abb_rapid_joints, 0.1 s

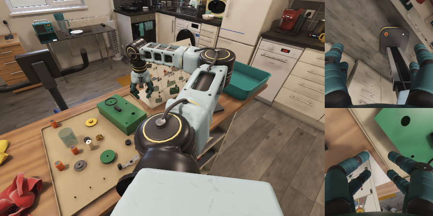R joints 79 120 -84 94 -89 83 139, 229 -668 133, 2 -10 -100, 96 27 0, 29, tips 19 -23 131, 19 22 131, -19 23 131, -19 -23 131. L joints 125 68 -94 129 -61 103 -26, 329 227 281, 0 0 -100, 0 -100 0, 112, tips 19 66 131, 19 -66 131, -19 -66 131, -19 66 131. Torso joints 737. Base. Head -83 41. Camera 62 -85 565, 9 -75 -66, -99 -12 0
T_ROB_R: MoveAbsJ [79.0,119.6,-83.6,93.6,-89.3,82.8,139.2], vmax, fine, tool0;
T_ROB_R: g_MoveTo 29.2;
T_ROB_R: Set_thumb [18.9,-22.9,131.4];
T_ROB_R: Set_index [18.6,22.5,131.0];
T_ROB_R: Set_middle [-18.6,22.7,131.1];
T_ROB_R: Set_ring [-18.6,-22.6,130.7];
T_ROB_L: MoveAbsJ [125.5,68.0,-94.3,129.0,-61.3,103.4,-26.0], vmax, fine, tool0;
T_ROB_L: g_MoveTo 111.7;
T_ROB_L: Set_thumb [18.6,66.1,131.0];
T_ROB_L: Set_index [18.6,-66.1,131.0];
T_ROB_L: Set_middle [-18.6,-66.1,131.0];
T_ROB_L: Set_ring [-18.6,66.1,131.0];
Set_torso [736.6];
Set_base [0.0,0.0,0.0];
Set_head [-83.0,41.2];

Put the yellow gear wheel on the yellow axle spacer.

T_ROB_R: MoveAbsJ [78.8,107.3,-81.7,89.6,-89.3,84.3,131.2], vmax, fine, tool0;
T_ROB_R: g_MoveTo 29.1;
T_ROB_R: Set_index [18.6,23.1,131.1];
T_ROB_R: Set_ring [-18.6,-22.7,130.7];
T_ROB_L: MoveAbsJ [125.5,67.9,-94.3,128.9,-61.2,103.4,-26.1], vmax, fine, tool0;
Set_base [-0.2,-0.1,0.0];
